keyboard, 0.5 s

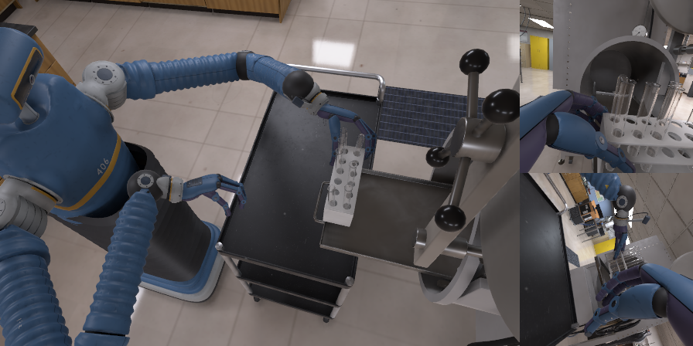R -171 823 390, 54 80 -25, 81 -42 42, 34, tips 14 16 144, 23 66 143, 6 65 142, -11 67 138. L 146 756 484, 12 55 -83, -98 20 -1, 67, tips 14 1 145, 22 -78 142, 5 -83 142, -11 -79 137. Camera 1033, -10 85 51, 99 12 0

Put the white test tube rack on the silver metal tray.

R> s1 x1 L> d43 f30 s34 x15
